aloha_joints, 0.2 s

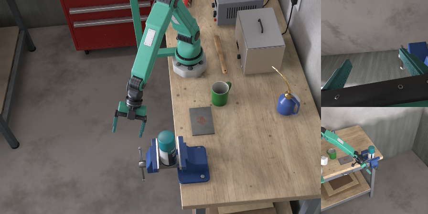R joints 33 23 110 14 -29, 457 -301 130, 46 -30 -83, 15 95 -27, 100. Camera 1437 -114 1564, -61 -2 -80, 6 100 -7
[0.582, 0.394, 1.924, 0.239, -0.501, 0.91]

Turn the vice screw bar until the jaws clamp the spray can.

[0.586, 0.395, 1.926, 0.234, -0.507, 0.91]
